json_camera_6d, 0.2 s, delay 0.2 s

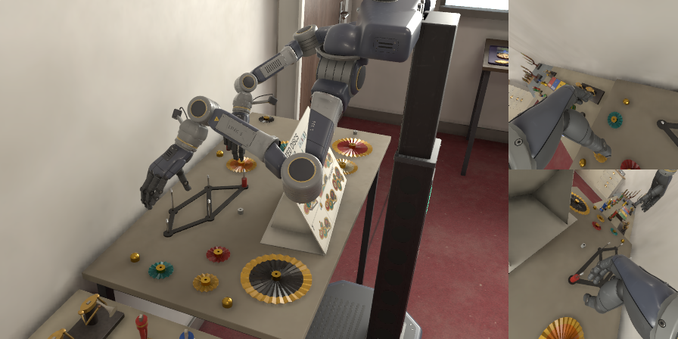R -44 -53 1731, 0 86 50, -25 49 -84, 27, tips 15 26 124, 23 68 125, 7 68 125, -10 40 66, -21 39 60. L -224 62 1311, 0 86 50, 83 -28 49, 96, tips 15 12 123, 21 -106 124, 4 -106 125, -13 -107 122, -28 -104 102. Base. Camera 1735, 0 -86 -50
{"right": {"position": [-0.044, -0.053, 1.731], "rotation": [0.967, 0.132, -0.217, -0.254, 0.486, -0.836], "gripper": 0.027, "thumb": [0.015, 0.026, 0.124], "index": [0.023, 0.068, 0.125], "middle": [0.007, 0.068, 0.125], "ring": [-0.010, 0.040, 0.066], "little": [-0.021, 0.039, 0.060]}, "left": {"position": [-0.224, 0.062, 1.311], "rotation": [-0.562, -0.418, 0.714, 0.827, -0.283, 0.486], "gripper": 0.096, "thumb": [0.015, 0.012, 0.123], "index": [0.021, -0.106, 0.124], "middle": [0.004, -0.106, 0.125], "ring": [-0.013, -0.107, 0.122], "little": [-0.028, -0.104, 0.102]}, "base": [0.000, 0.000, 0.000]}

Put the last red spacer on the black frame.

{"right": {"position": [-0.056, -0.079, 1.772], "rotation": [0.843, 0.273, -0.464, -0.538, 0.425, -0.728], "gripper": 0.027, "thumb": [0.015, 0.026, 0.124], "index": [0.023, 0.068, 0.125], "middle": [0.007, 0.068, 0.125], "ring": [-0.010, 0.040, 0.066], "little": [-0.021, 0.039, 0.060]}, "left": {"position": [-0.224, 0.062, 1.311], "rotation": [-0.562, -0.418, 0.714, 0.827, -0.284, 0.486], "gripper": 0.096, "thumb": [0.015, 0.012, 0.123], "index": [0.021, -0.106, 0.124], "middle": [0.004, -0.106, 0.125], "ring": [-0.013, -0.107, 0.122], "little": [-0.028, -0.104, 0.102]}, "base": [0.000, 0.000, 0.000]}
